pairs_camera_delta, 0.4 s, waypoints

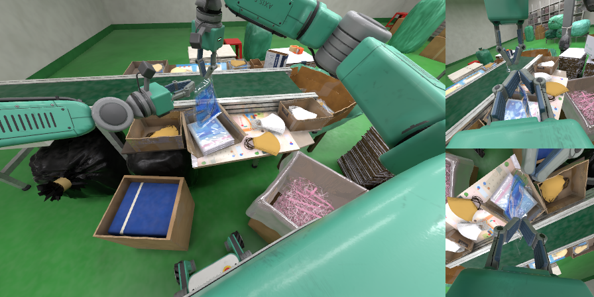R -56 -245 486, -15 57 81, -85 -49 18, 3. L -98 -188 443, 69 -53 49, 72 53 -44, 2. Base. Head -25 50. Camera 1233, 0 -64 -77

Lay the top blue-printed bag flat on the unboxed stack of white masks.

R: position x=+1 y=+0 z=+0 rotation rx=+0.1 ry=+0.1 rz=+0.0 grip=-3 | L: position x=-4 y=-2 z=+1 rotation rx=-0.2 ry=+7.0 rz=+9.0 grip=-2 | base forward=+0 left=+0 turn_left=+0.0
